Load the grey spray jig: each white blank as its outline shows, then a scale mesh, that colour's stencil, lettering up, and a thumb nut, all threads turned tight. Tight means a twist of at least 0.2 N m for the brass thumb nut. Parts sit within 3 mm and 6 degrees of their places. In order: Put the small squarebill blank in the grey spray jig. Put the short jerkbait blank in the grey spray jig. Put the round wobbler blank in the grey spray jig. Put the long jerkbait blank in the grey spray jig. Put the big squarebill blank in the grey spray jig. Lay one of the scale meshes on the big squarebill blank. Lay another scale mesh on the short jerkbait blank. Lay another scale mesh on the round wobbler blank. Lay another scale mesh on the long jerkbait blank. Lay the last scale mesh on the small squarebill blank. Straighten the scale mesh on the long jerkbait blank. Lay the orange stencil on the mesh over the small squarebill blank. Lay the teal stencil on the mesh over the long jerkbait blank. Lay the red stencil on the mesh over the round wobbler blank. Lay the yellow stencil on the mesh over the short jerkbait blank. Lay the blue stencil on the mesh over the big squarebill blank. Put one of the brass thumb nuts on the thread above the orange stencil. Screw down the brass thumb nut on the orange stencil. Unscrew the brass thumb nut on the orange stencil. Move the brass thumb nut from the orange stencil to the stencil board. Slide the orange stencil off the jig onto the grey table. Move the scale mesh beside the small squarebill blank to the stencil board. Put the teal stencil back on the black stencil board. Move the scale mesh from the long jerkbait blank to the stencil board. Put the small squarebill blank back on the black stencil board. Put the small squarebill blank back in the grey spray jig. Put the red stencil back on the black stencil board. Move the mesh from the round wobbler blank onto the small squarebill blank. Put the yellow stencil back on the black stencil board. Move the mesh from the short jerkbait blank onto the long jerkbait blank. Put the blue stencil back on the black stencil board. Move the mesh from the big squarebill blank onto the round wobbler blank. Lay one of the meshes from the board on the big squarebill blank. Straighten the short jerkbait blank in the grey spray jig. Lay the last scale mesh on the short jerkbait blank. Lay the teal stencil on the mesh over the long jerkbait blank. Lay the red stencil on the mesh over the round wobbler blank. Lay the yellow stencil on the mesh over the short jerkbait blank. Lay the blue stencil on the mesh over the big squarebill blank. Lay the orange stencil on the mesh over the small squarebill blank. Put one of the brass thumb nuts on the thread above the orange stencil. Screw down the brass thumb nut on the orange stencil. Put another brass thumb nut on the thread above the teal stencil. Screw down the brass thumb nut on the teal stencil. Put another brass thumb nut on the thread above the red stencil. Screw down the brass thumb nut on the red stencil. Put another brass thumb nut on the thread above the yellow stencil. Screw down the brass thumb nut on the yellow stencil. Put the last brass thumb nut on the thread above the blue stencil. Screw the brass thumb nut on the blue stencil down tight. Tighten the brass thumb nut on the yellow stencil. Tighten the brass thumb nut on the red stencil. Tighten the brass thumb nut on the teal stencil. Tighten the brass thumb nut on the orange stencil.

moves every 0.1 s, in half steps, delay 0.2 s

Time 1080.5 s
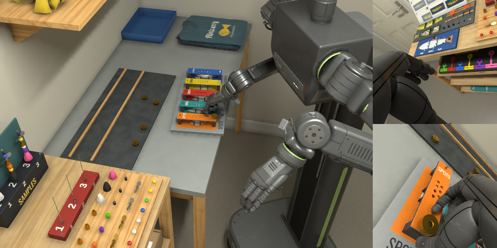C542 R521770560500600499403500523024t512514604i513565605m505537560r491534552l482533548e605722600 L538693400500600500591500543081t513510603i518411604m503410605r489410602l476412586e630668392

R472462501
R436468500m500500501r500500502
R397480499500498500500
R365490495500496500500e368550480
R345494488500494500500e350544474
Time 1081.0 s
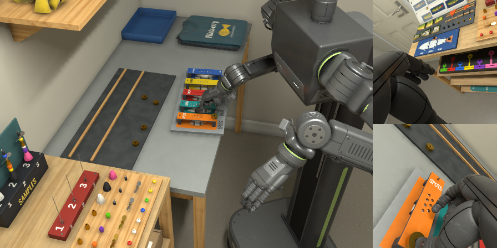C542 R512764560500600499403500522025t512514604i513565605m505537562r491534555l482533550e596726600 L538693400500600500591500543081t513510603i518411604m503410605r489410602l476412586e630668393

R339496479500494500500e346536464
R339496469500494500500e348524450
R343496457e352514438
R346496446499494502500
R350500434499494502500
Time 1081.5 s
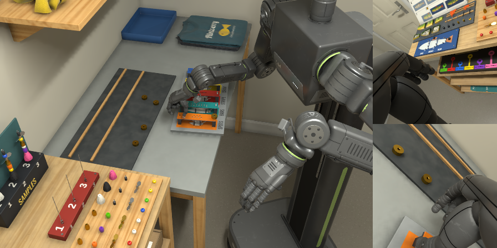C542 R479763554501600500402501519025t512514604i513565605m505537563r491534555l482533550e564733591 L537693400500600500591500543081t513510603i518411604m503410605r489410602l476412586e630668393

R354506425499494502500
R373520426500496503500
R396536436500496503500
R430546454
R463548476
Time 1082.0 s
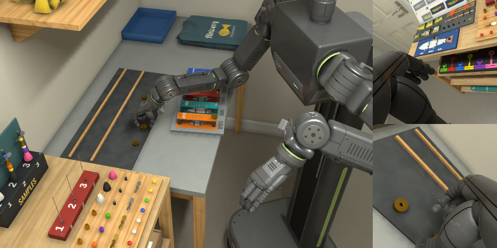C542 R449766539501600500401501515025t512514604i513565605m505537563r491534555l482533550e538730573 L537693399500600500591500543081t513510603i518411604m503410605r489410602l476412586e630668393

R487540491
hold
hold
hold
hold
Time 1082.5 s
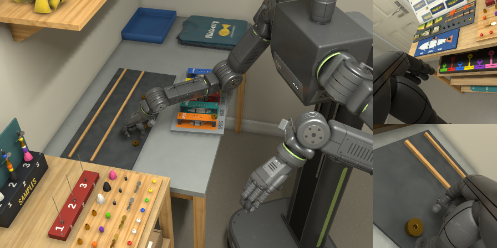C542 R444773536500600500401500515025t512514604i513565605m505537563r491534555l482533550e534728569 L538693400500600500591500543081t513510603i518411604m503410605r489410602l476412586e630668393

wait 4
R503500502
hold
hold
hold
R497502500
R495506496
R495512496
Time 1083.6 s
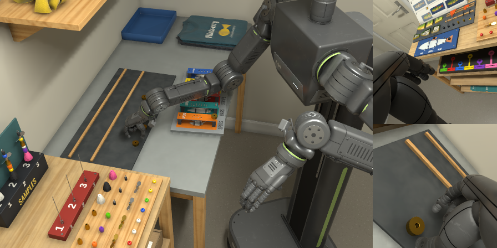C542 R444774536500600500401500515025t512514604i513565605m505537563r491534555l482533550e534728569 L537693399500600500591500543081t513510603i518411604m503410605r489410602l476412586e630668393

R498518499
R502524501e495496504
R502528501e492496507
R500526503e491494508
R500520503t500503500i500497500e492494507
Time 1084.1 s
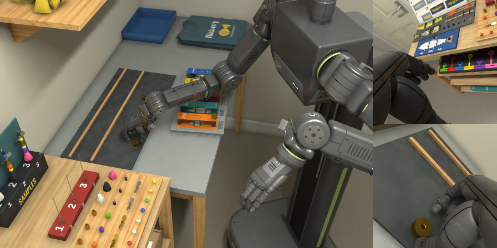C542 R444778535500600500401500515025t512514604i513565605m505537563r491534555l482533550e533728568 L537693399500600500591500543081t513510603i518411604m503410605r489410602l476412586e630668393

R500512503t500505500i500495500
R503504502497498500500i500495500
Rt500504500i500495500
Rt500504500i500495500
R500500503i500495500
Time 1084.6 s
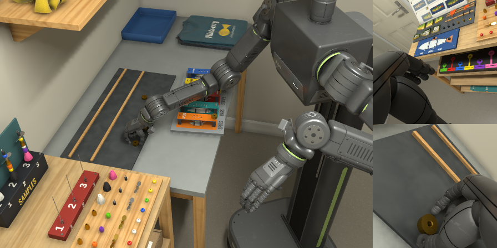C542 R444781535500600499401500514017t512518604i513560605m505537563r491534555l482533550e532727569 L537693399500600500591500543081t513510603i518411604m503410605r489410602l476412586e630668393

Rt500504500i500495500
Rt500501500i500495500
Rt500504499i500496499
Rt501508498i501492498m500500498r500500498l501500498
Rt501513497i502489496m500500497
R502490501t501512497r500500498
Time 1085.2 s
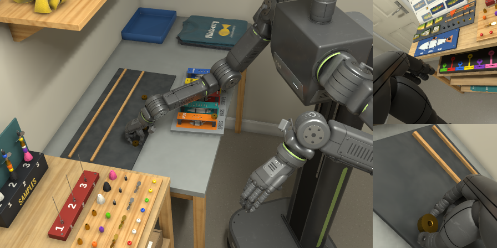C542 R443781535500600499401500514013t512520604i512555606m505537562r491534555l482533550e532727570 L537693399500600500591500543081t513510603i518411604m503410605r489410602l476412586e630668393

R502478501t501513497i502488497m500500497r500500498l501500498
R506460505500494500500m500500497r500500498
R513442509500484500500r500500498l500500498
R529434519500468500500m500500497r500500498l500500498
R550438529500454500500
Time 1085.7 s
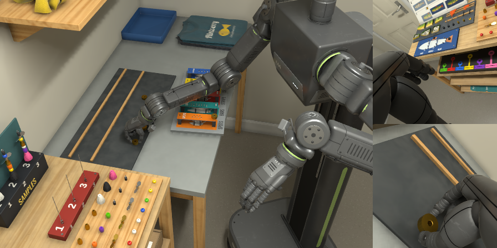C542 R444777535500600499401500512011t512522604i513554606m506537558r491534552l483533547e533727572 L537693399500600500591500542081t513510603i518411604m503410605r489410602l476412586e630668393

R569448538500444500500t502512497m500500498r500500498l500500498
R578460542498438499500m500500498r500501498
R578472542498436499500
R578480542498434499500
R576486541500432500500m500501498r500501498l500501499
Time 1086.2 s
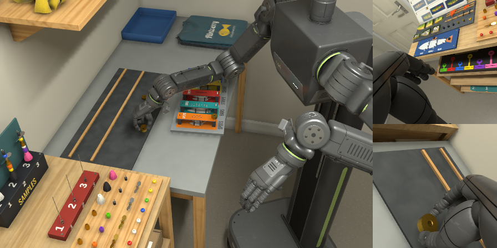C542 R456766542500600499403500476011t512522604i513554606m506537555r492534549l482533544e541726593 L538693400500600500591500542081t513510603i518411604m503410605r489410602l476412586e630668393

R575490540500430500500
R573494539498430499500
R572496538498430499500
R570498539498430499500
R569498538498430499500
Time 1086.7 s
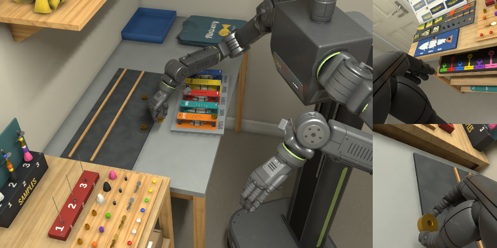C542 R471763550500600500427500432012t512522604i513554606m506538552r492536547l482534543e546715614 L537693400500600500591500542081t513510603i518411604m503410605r489410602l476412586e630668393

R569500538498430499500
R569500538498430499500
R569498538500430500500
R569498538500430500500
R570500539500430500500
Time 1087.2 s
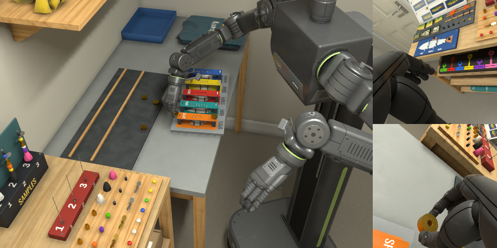C542 R486763558500600500470500405012t512522604i513554606m506538552r492536547l482534543e548703625 L537693400500600500591500543081t513510603i518411604m503410605r489410602l476412586e630668393

R570500539498430499500
R572500540498430499500
R576500541498432499500
R578500542500432500500
R581500545501434498500
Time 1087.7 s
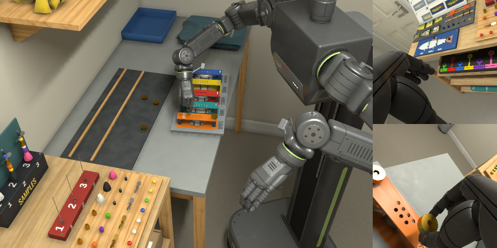C542 R501763566500600500521500402012t512522604i513554606m506538552r492536547l482534543e550696630 L537693400500600500591500543081t513510603i518411604m503410605r489410602l476412586e630668393

R583498546501438498500
R586498546501442498500
R578500542500450500500
R566504536500462500500t503512497r500501500l500501499
R547510524498476499500
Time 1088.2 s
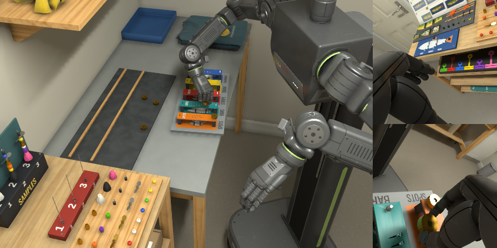C542 R518763575500600500562500422012t512522604i513554606m506538552r492536547l482534543e552686635 L537693400500600500591500543081t513510603i518411604m503410605r489410602l476412586e630668393

R525518513
R511520505501496498500
hold
hold
hold
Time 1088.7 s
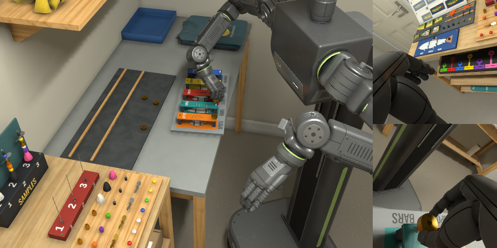C542 R525766579500600499573499431012t514522604i513554606m506538552r492536547l481535542e552685635 L537693400500600500591500543081t513510603i518411604m503410605r489410602l476412586e630668393

hold
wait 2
Re513514499
Re520524497
R500502500
R500504500500498500500
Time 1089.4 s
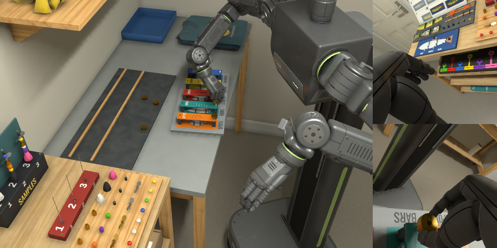C542 R525766579500600500573500431012t514522604i513554606m506538552r492536547l481535542e554687635 L537693400500600500591500543081t513510603i518411604m503410605r489410602l476412586e630668392

R500508500
R500510500
R502510501
R502510501
R502508501
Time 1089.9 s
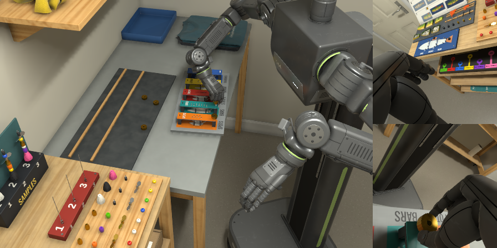C542 R525768579501600500573499432012t514522604i513554606m506538552r492536547l481535542e555690634 L537693400500600500591500542081t513510603i518411604m503410605r489410602l476412586e630668392

R500506500t500512497
hold
R500500500499504502500
R502500501499518502500
R500500500500538500500
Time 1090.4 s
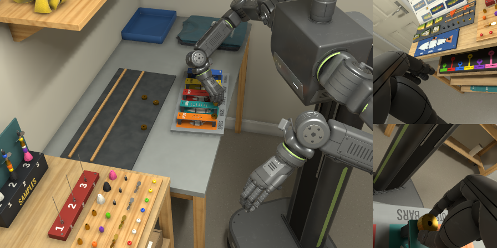C542 R525769579500600500573500432012t514522604i513554606m506538552r492536547l481535542e555691634 L537693400500600500591500542081t513510603i518411604m503410605r489410602l476412586e630668392

R502500501500560500500
R500500500500578500500
R502500501500588500500e519438521
R499500502500590500500
R499500502500590500500e545470513
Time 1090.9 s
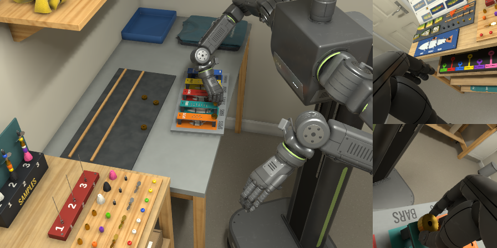C542 R525769579500600500543500410011t512522604i513554606m506538552r492536547l481535542e558682638 L537693400500600500591500542081t513510603i518411604m503410605r489410602l476412586e630668392

R499500502500592500500e578500508
R500500503499592502500
R502500504500592503500e590512499
R503500502500592500500e613538484
R502500501500592500500
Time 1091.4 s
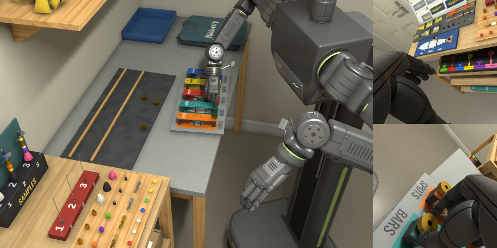C542 R524769580500600500477500403011t512522604i513554606m506538552r492536547l481535542e572679640 L538693400500600500591500543081t513510603i518411604m503410605r489410602l476412586e630668393

R502500501500592500500t503511498i501488496
R502500501500594500500
R503502502500594500500
R502502501500594500500
R502502501500592500500
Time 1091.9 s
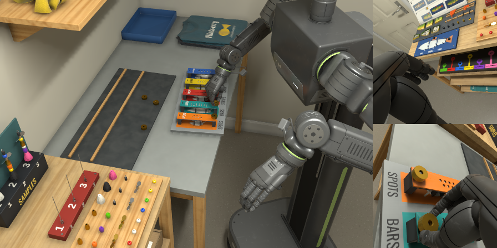C542 R524769580500600499421500439011t512523604i512555606m506538552r492536547l481535542e605699624 L538693400500600500591500543081t513510603i518411604m503410605r489410602l476412586e630668392

R503502500500592500500e572580327
R503502500501592498500e545562347
R503502500501590498500e524548373
R502502501501580498500e507536406
R502500501500566500500e499526434
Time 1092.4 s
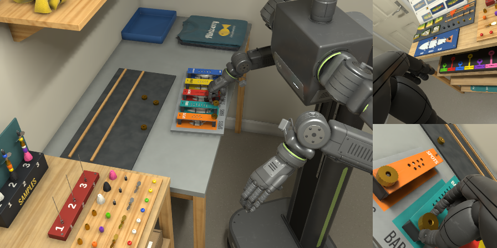C542 R525769580500600499400500503010t513524604i512555606m506538552r492536547l481535542e621716590 L538693399500600500591500543081t513510603i518411604m503410605r489410602l476412586e630668393

R500500500500542500500
hold
hold
hold
hold
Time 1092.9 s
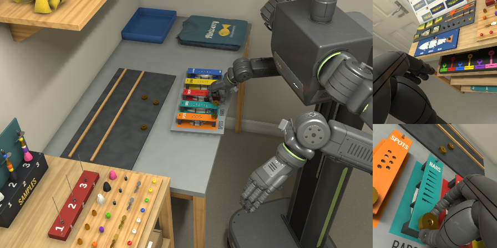C542 R525769580500600499408500539011t513524604i512555606m506538552r492536547l481535542e621719581 L538693399500600500591500543081t513510603i518411604m503410605r489410602l476412586e630668393

Rt501507498i502490497e498496516
R499500502499496502500t500502499i500496499
R499500502499472502500t500499500i500501500e493476577
R499500502500440500500t500499500
R499502502501404498500t500499500i500502500
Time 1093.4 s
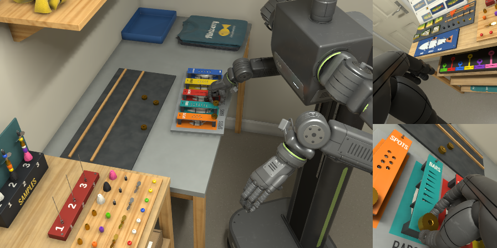C542 R525769580499600499406500535012t512522604i512556606m506538552r492536547l481535542e621718586 L538693399500600500591500542081t513510603i518411604m503410605r489410602l476412586e630668393

R500502503500378500500t500498500i500502500
R500500503500362500500t500495500i500506500m500500502r500499501l500500501
R502500501498358499500t500494500i500506500m500499505r500500503l501498502e296322707
R501500498498370499500t500496500r500499504l500499503e305356637
R497498498498386499500m500500505r500497504l501499505e341402574
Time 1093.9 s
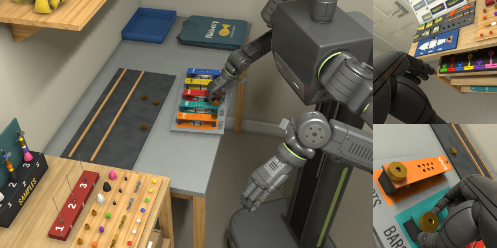C542 R525770580500600501412500452020t513517605i512562606m506538554r492536548l482535543e599693630 L538693400500600500591500542081t513510603i518411604m503410605r489410602l476412586e630668393

R497496498497396500500m500500505r500498504l500499504e375442535
R497496498499394502500i500499500r500499504l500500503e415486512
R500496497497384500500t500502500i500497500m500499503r500500503l500500503e437518498
R501496496496372499500t500505500i500494500
R501496496496362499500t500505500i500493500
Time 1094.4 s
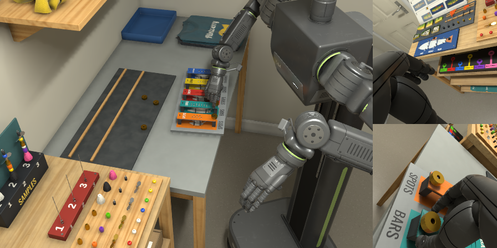C542 R525770580500600502477502403022t513516605i512563606m506537561r492534554l482533549e574681639 L537693400500600500591500543081t513510603i518411604m503410605r489410602l476412586e630668392

R500496500497370500500t500505500i501493500
R499496502498388499500t500504500
R500496503498438499500t500503499i501496499
R502496501500494500500t500507498i501491497m500500499r500500499l500500498
R502498501500548500500t500512496i502486495m500500497r500500497e521474513
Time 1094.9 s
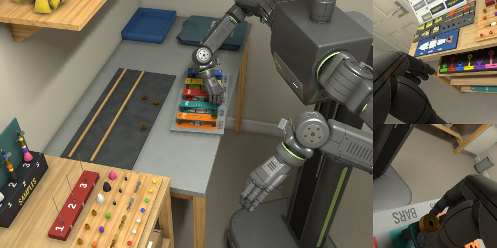C542 R525770579500600499557499418013t514521605i513556606m506536562r492534555l482533550e559688636 L537693400500600500591500543081t513510603i518411604m503410605r489410602l476412586e630668393

R502498501500582500500t500513496i502485495l501500498
R502498501500602500500t501514496i502485495m500500497l501501498
R500498500500608500500m500500497r500500498e587488510
R500498500500610500500t504513497r500500498l500500498e630530491
R500498503500612500500m500500497r500500498l500500498e664564466
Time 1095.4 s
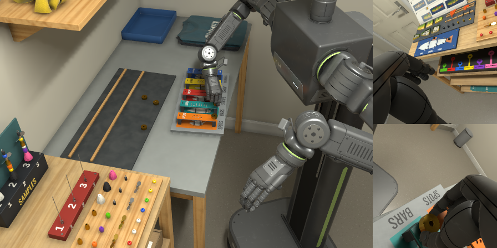C542 R525770579500600500508500400010t511522604i513554605m506536558r492534552l482534547e567682639 L537693400500600500591500543081t513510603i518411604m503410605r489410602l476412586e630668393

R500498503500612500500e667576444
R500498503500612500500m500500497r500500498l500500498
R500498503500612500500e657592387
R500498503502612501500
R500498503502612501500m500501499r500501499l500501498
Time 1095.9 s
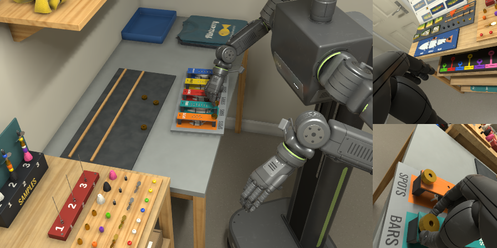C542 R525770579501600499433500426010t512523604i513554605m506536554r492533549l482534545e600698627 L538693400500600500591500543081t513510603i518411604m503410605r489410602l476412586e630668392

R502500501502612501500e602594304
R502500501500612500500e567574318
R502500501500612500500e539556342
R500498503500602500500r499501499e518542371
R500498503502588501500t502511497i502487496e502532400
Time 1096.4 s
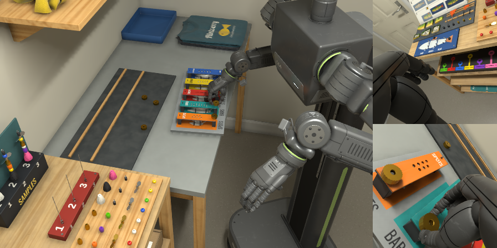C542 R525770580500600499400500498010t513523604i513555605m506537553r492534548l482535543e621716591 L538693399500600500591500543081t513510603i518411604m503410605r489410602l476412586e630668392

R500498503500560500500t501505499i501494499r500501500e497520440
R500498503499532502500t499500500i500501500r501499501e495508484
R500498503500492500500t500499500
R499500502502454501500t500498500i500502500
R499500502503416500500t500498500i500502500e474432677
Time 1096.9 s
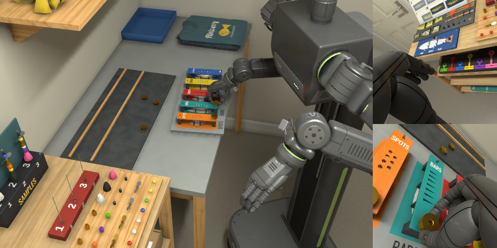C542 R525770580500600499407500536013t512522604i513556605m506537553r492534548l482535543e621719581 L538693399500600500591500543081t513510603i518411604m503410605r489410602l476412586e630668392

R500500500500384500500t500497500i500504500
R502500501500366500500t500494500i500505500m500499504r500500502l500499503
R503500500498358499500t500496500m500499506r499501504e320330735
R501500498498364499500i500503500m499500507r499500504l500499505e294338676
R500500497497378498500m499500505l500499503e308374610
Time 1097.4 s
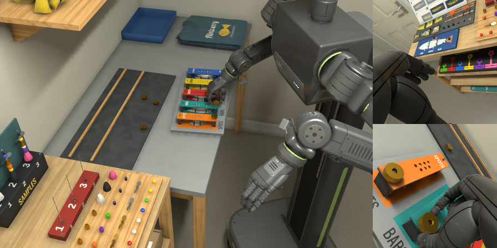C542 R525770580499600501410500457021t513516604i513562605m506536556r492534550l482534545e604697626 L538693400500600500591500542081t513510603i518411604m503410605r489410602l476412586e630668393

R497498498498388499500m500500503r500500502e341414557
R497498500500388500500m500500502r500500502l500500501e392466522
R498496499499382502500t500501500r500500503l501500502e427510501
R501494496494372501500t500505500i500495500
R501494496494364501500e412528488
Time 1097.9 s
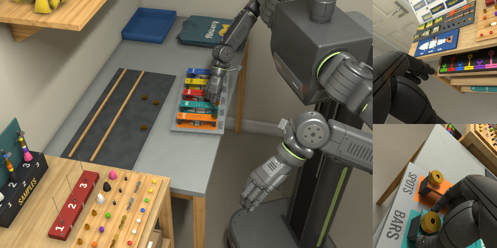C542 R525770580500600502475502403022t513516604i513563605m505536562r492534554l482533548e574681639 L537693400500600500591500543081t513510603i518411604m503410605r489410602l476412586e630668393

R498494499496370499500t500504500i500495500l500500501
R499496502498386499500t500504500i500495500
Rt500501500i500498500
R502498501501488498500t500505499i500495499m500500499r500500499l500500499
R502498501500542500500t500510498i501490497m500500497r500500497l500500498
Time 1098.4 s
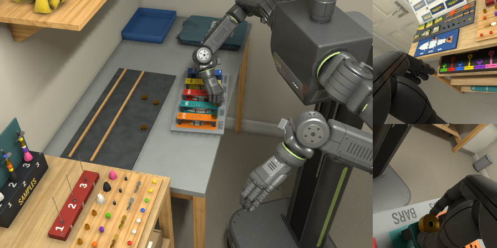C542 R525770580500600499557500418014t513521604i513557606m505536562r492534556l482533550e559688636 L537693400500600500591500542081t513510603i518411604m503410605r489410602l476412586e630668393

R502500501500580500500t500509498l501500498e533458519
R500500500500600500500t501510498i501490498m500500497l501500498
R500498500500608500500t502511497i501490497m500500497r500500498l501500498e582486510
R500498500500610500500t503513497i501489497r500500498e626526494
R500498503499610502500t504515496i502488496m500500497r500500498l500500498e662562468
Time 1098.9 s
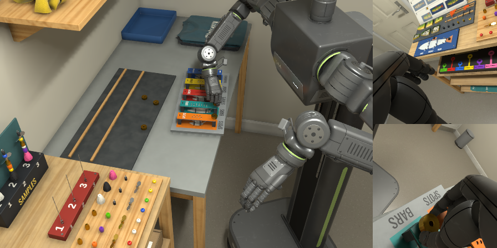C542 R525770579500600500509500400011t511522604i513554605m505536558r492534553l483533547e566682639 L537693400500600500591500543081t513510603i518411604m503410605r489410602l476412586e630668393

R500498503500610500500r500500498l500500498e668574447
R500498503500612500500m500500498r500500498
R502500501500612500500m500500498r500500498l500500498e658592390
R499500502502612501500
R499500502502612501500
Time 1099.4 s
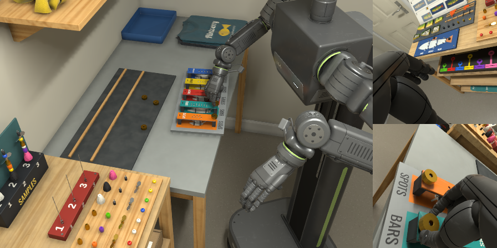C542 R525770580501600499434500425010t512523604i513555605m505537554r492534550l482533545e599697628 L538693400500600500591500543081t513510603i518411604m503410605r489410602l476412586e630668393

R500500500502612501500t503513497m500501499r500501498l500501499e604598304
R502500501500612500500e572576314
R500500500500612500500e542558338
R499500502501604498500e518544367
R499500502500590500500e503534395
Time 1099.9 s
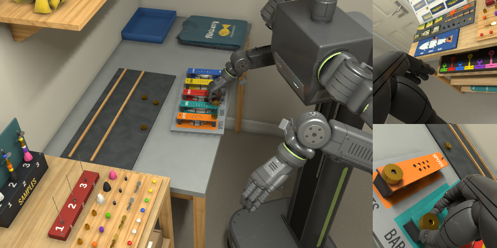C542 R525770580500600499400500496010t513524604i513555605m505537553r492535547l482534543e621715592 L538693399500600500591500543081t513510603i518411604m503410605r489410602l476412586e630668392

R499498502502564501500t503512496i501486496r499501499l500501500e496524430
R499500502502536501500
Rt503508498i501491498
Rt502504499i501495499r500501500
Rm500500501r500500501
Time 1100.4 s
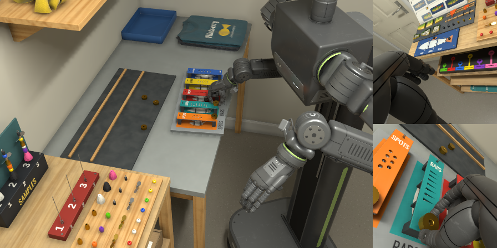C542 R525770580500600500408500539011t513523604i513555605m505537553r491536547l482535543e621720578 L538693399500600500591500543081t513510603i518411604m503410605r489410602l476412586e630668393

Rl500500501
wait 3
R499500502
hold
hold
Rt500504499i500496499m500500501e499498512
R499500502497496500500t500501500i500499500m500500501
R499502502497472500500t500499500i500501500m500500499
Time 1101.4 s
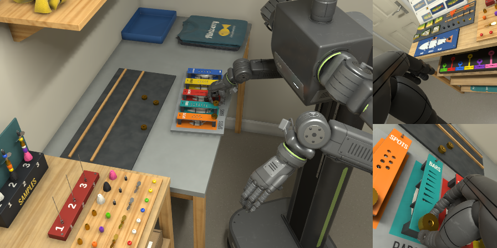C542 R524770580500600500408500539012t513522604i513555605m505537554r491536548l481535544e621720578 L538693400500600500591500543081t513510603i518411604m503410605r489410602l476412586e630668393

R499502502500440500500t500499500i500502500m500500499e491458630
R499500502502404501500t500498500i500502500
R500500503500378500500t500498500i500503500
R502500501500364500500t500495500i500506500m500500502r500500501l500500501
R502500501498362499500t499496500m500500505r500499504l500500502e308328721
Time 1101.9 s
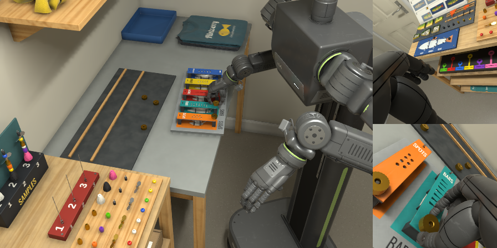C542 R524770580499600500400499492016t514519605i513558605m505537553r491536548l481535544e616709607 L538693399500600500591500542081t513510603i518411604m503410605r489410602l476412586e630668392

R501500498498372499500m500499506r500499503l501498504e288340660
R500498497498386499500m500499506l501499502e311378595
R498498499498396499500m500500504r500500502l501498503e348420548
R497498500500394500500m500500503e401472517
R498498499499386502500t500501500r500499504l500499503e434514499
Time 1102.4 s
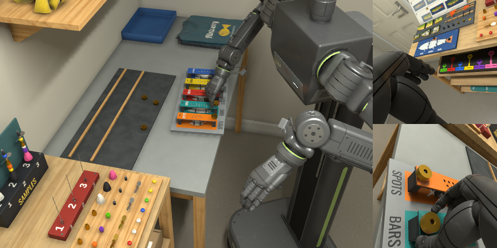C542 R525770580501600500446501416022t513515605i513563605m505536561r491534552l482534547e579681639 L537693400500600500591500542081t513510603i518411604m503410605r489410602l476412586e630668393

R501496496496376502500t500506500i500495500l500500502
R502494494496366499500t500505500e419534485
R501494498496370499500t500505500i500495500
R499496502498386499500t500504500i500495500
Rt500505500i500496500
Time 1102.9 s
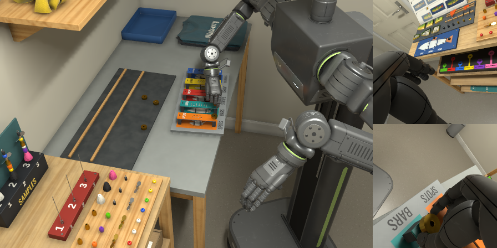C542 R525770579499600500532500405015t513520605i513559605m505536562r491533555l482533550e563685638 L538693400500600500591500543081t513510603i518411604m503410605r489410602l476412586e630668393

R500498500501490498500t500503499i500497499
R503498500501544498500t500507498i501493498m500500498r500501498l500500499
R503500500500580500500t501513496i502488496m500500497r500500497l501500498
R502500501500598500500t501514496i502488496
R502498501500606500500t502515496i501488496m500500497r500500498l501501498e567470514
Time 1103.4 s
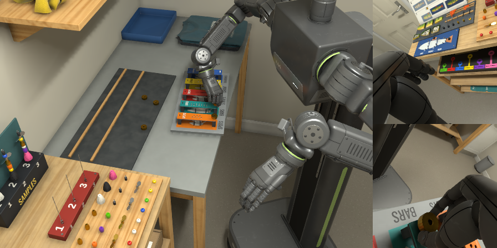C542 R524770579500600500538500408011t512522604i513555605m505536561r491534554l482533549e561685637 L537693400500600500591500542081t513510603i518411604m503410605r489410602l476412586e630668393

R500498500500610500500i501488497m500500497r500500498l501500498e606508501
R502498501499610502500t504515496r500500498e651552477
R502498501499612502500m500500497r500500498l500500498e673578451
R502498501500612500500r500500498l500500498e677592421
R500498500502612501500
